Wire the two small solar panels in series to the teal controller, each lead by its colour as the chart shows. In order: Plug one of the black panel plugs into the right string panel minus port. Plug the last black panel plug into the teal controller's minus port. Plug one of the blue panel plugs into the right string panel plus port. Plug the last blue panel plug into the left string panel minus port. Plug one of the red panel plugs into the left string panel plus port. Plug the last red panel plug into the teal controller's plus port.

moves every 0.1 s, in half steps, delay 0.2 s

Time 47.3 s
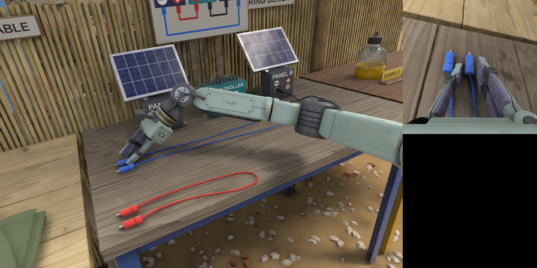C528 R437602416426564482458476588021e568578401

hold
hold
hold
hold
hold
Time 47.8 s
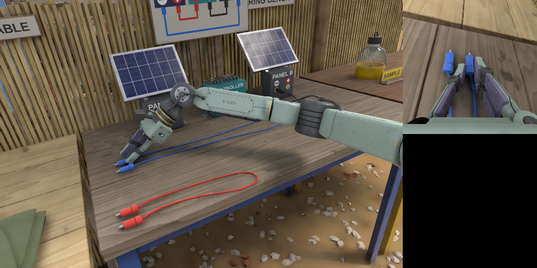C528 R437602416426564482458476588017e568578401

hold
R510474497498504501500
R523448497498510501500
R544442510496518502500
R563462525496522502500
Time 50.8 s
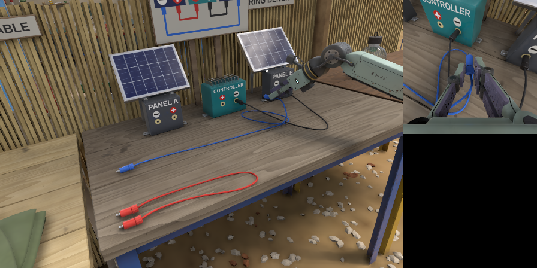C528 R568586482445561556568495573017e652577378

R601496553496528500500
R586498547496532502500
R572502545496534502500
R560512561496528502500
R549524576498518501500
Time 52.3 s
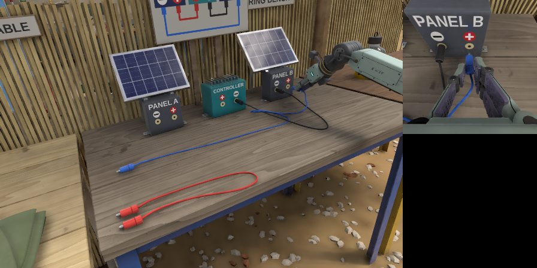C528 R597592510468564570591500542017e646573384

R491500516
R492498515
R492498515
R492500515
R492500515
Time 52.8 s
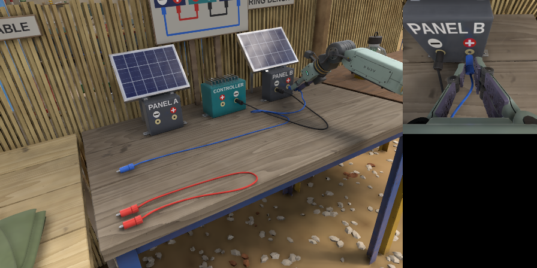C528 R595592514469565569591500541017e641571388

R490500519
R489500522
hold
R491500514
hold
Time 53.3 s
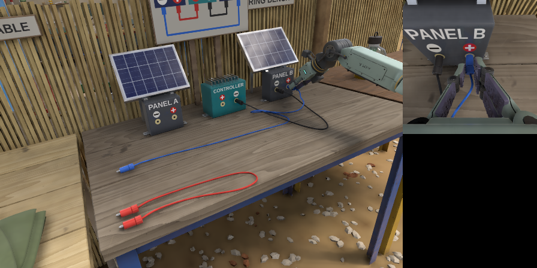C528 R594592516469567568591500541017e638570390

hold
R496502505505502502506
R501502497
R502500495
hold
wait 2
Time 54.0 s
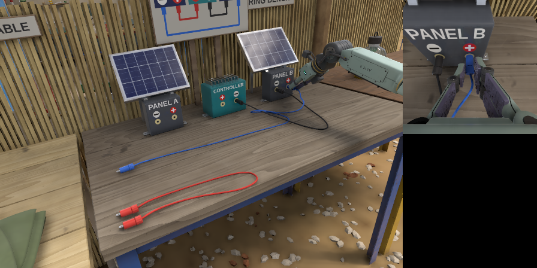C528 R594592516470564570592500540017e640571389

hold
R499500498500498500511
hold
R500500500
R500498500
R500476484500496500500
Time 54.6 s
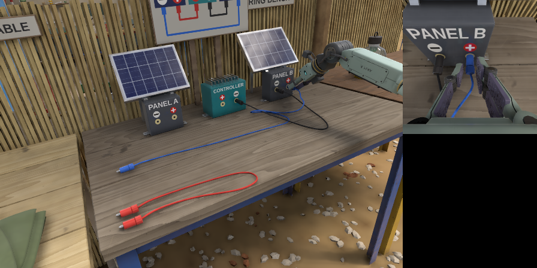C528 R594592516469564570591500541028e640571389

R498456462502490499500
R480454450502482499500
R456472447501476497500
R429488443503472496500
R414496437504470498500
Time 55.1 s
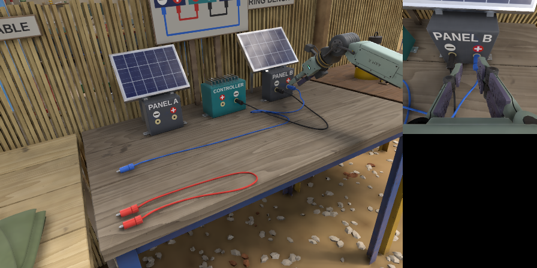C528 R590584507462564567586498551028e645570385

R407500432504470498500
R404502431504470498500
R405502433504470498500
R405502433504470498500
R408500434504470498500
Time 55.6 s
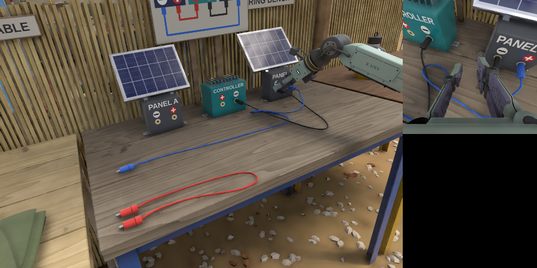C528 R566583490447563558570494571028e647573383

R404500431504470498500
R405500433504470498500
R405500433504470498500
R405500433504470498500
R408500434504472498500
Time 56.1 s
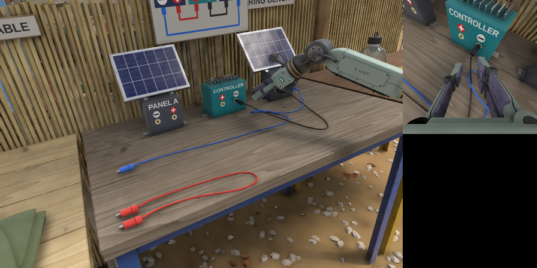C528 R542583472435562544549489586028e643575386

R408500434504472498500e467512520
R408500434504472498500e464512522
R407502432504470498500e459506524
R406502430504470498500e455500526
R410500433504472498500e451498526
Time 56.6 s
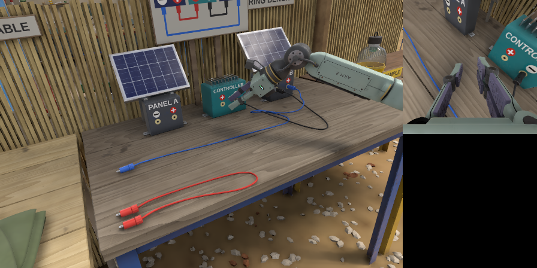C528 R517583455427562529525485596028e634576392

R410500433504472498500e446498527
R407500432504470498500e440496528
R408500434504470498500e439492526
R408500434504472500500
R410498433504472500500
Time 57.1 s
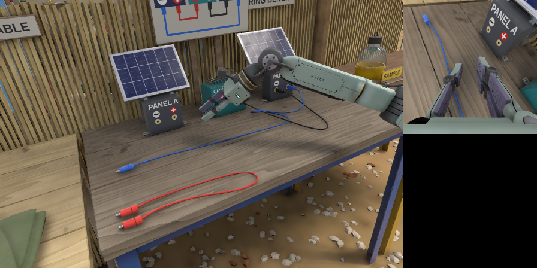C528 R493584437423563511499482598028e620575399

R410500433504472498500
R411500434504470498500
R422502444504468498500
R434504453504466498500
R433512454504474500500
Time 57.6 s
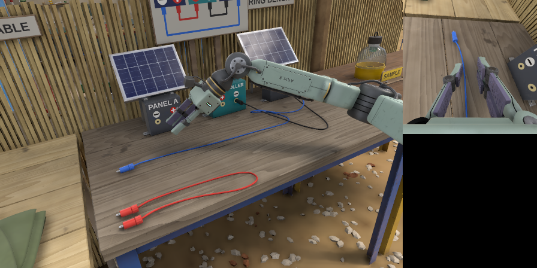C528 R470584420424564493473479594028e600573404

R426522455503484501500
R436530464502490499500
R455530479502494499500
R477520492
R492510498500498500500
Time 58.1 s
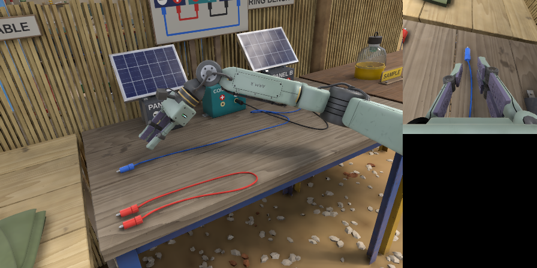C528 R454589411426565482458477588028e585574404

hold
hold
R483512493501502502500
R465526485
R453538480
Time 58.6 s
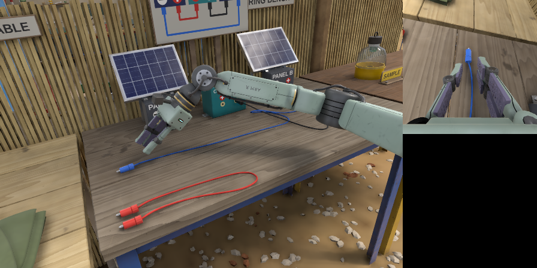C528 R452591410426565482458477588028e583575404

R455542483500502500500
R463540490
R476534497
R489520501
hold
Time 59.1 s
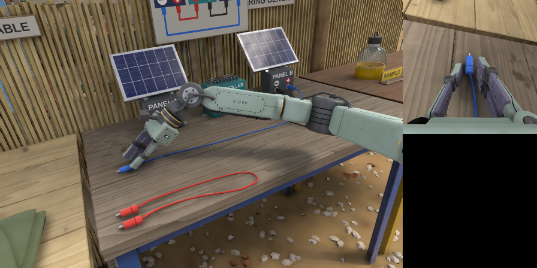C528 R442601407426565483459477588028e575578403

hold
hold
hold
R500500500500500500472
hold
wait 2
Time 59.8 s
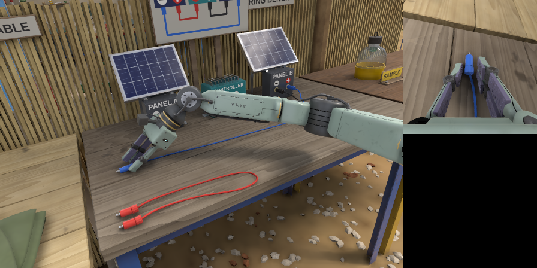C528 R442602407426565483459476588024e575579402

hold
hold
hold
hold
hold
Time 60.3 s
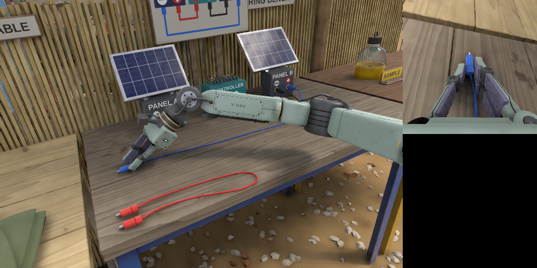C528 R442602407426565483459476588017e575579402

hold
R503482496498510501500
R507464496496522502500
R514452506495532503500
R522452516495536503500
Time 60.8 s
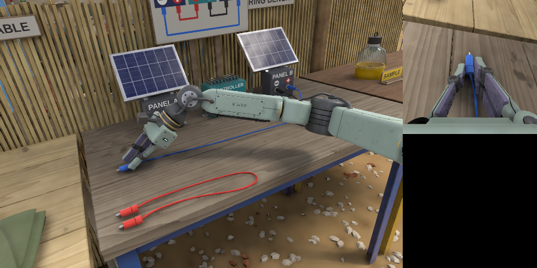C528 R442598406424564488466477591017e577576403

R522466520495538503500
R518480522495540503500e522484504
R518490525493538504500e517494502
R521490532493540504500e514496501
R527488538495540503500
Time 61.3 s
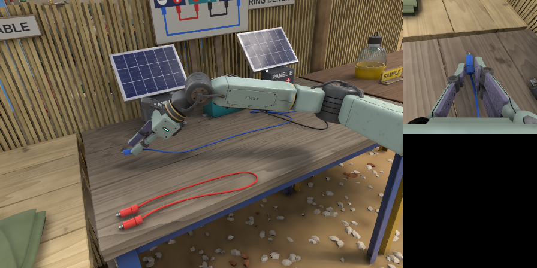C528 R447591411422562510498482598017e583570405

R529488537495540503500
R530490539493540504500
R528492540493540504500
R526492536494540501500
R522494533494540501500
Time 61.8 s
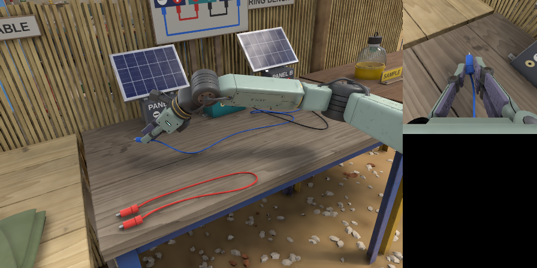C528 R455588421428561534534488593016e587570405

R519494531495540503500
R518498529495540503500
R515498528495538503500
R513500529495538503500
R514504538495540503500
